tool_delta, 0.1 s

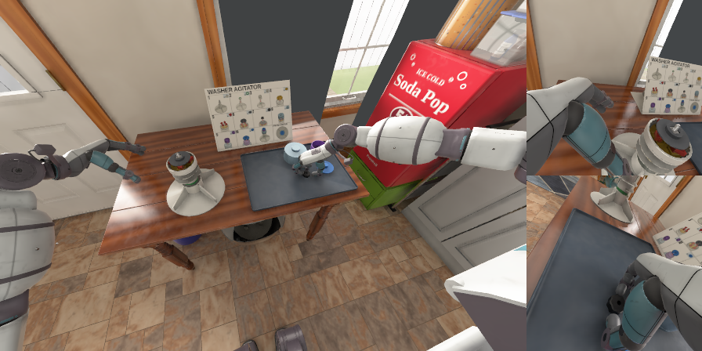R 205 647 523, 1 100 -1, -99 1 14, 23, tips 24 28 133, 25 88 135, 9 54 93. L -432 443 410, 67 71 21, 31 0 -95, 119, tips 21 14 152, 30 -130 154, 6 -130 154. Base. Head -17 51. Camera 1402, 0 78 63, 100 0 0

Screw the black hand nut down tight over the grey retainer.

R500500500500500500494t500504500i501495500m500500500 L500500500t500500500i500500500m500500500
